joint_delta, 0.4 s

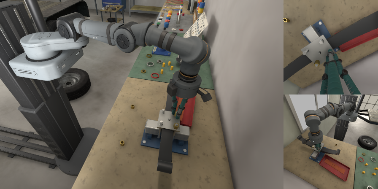R joints -26 42 79 18 -31 100 123, 703 -79 156, -1 0 -100, -18 98 0, 17. Torso joints 891. Base. Camera 633 -539 669, -14 72 -68, 98 21 2

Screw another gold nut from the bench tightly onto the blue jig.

R500499500501500499496512 B500500500
